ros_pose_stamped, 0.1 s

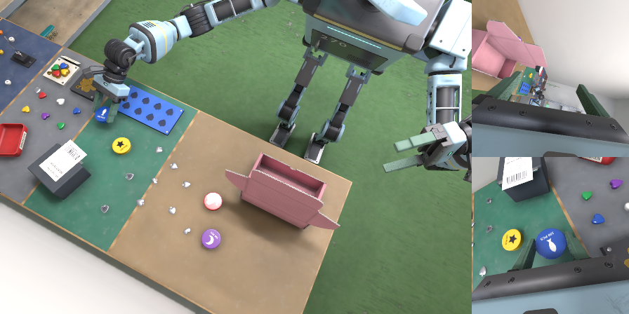R 673 -623 48, 70 -7 -71, -19 -98 -9, 57. L 577 184 359, 62 -75 -25, 11 -23 97, 110. Base. Camera 994 -30 1003, -37 -13 -92, -44 89 5
right_pose: {position: {x: 0.6728, y: -0.6229, z: 0.0477}, orientation: {x: -0.918, y: 0.105, z: -0.383, w: 0.006}}
right_gripper: {position: 0.0571}
left_pose: {position: {x: 0.5767, y: 0.1837, z: 0.3593}, orientation: {x: 0.752, y: 0.245, z: 0.225, w: 0.569}}
left_gripper: {position: 0.1100}
base: {forward: 0.0000, left: 0.0000, turn_left: 0.000}

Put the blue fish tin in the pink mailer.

right_pose: {position: {x: 0.6424, y: -0.5831, z: 0.0701}, orientation: {x: -0.925, y: 0.114, z: -0.356, w: 0.060}}
right_gripper: {position: 0.0523}
left_pose: {position: {x: 0.5763, y: 0.1839, z: 0.3593}, orientation: {x: 0.752, y: 0.245, z: 0.225, w: 0.569}}
base: {forward: 0.0001, left: -0.0001, turn_left: 0.000}
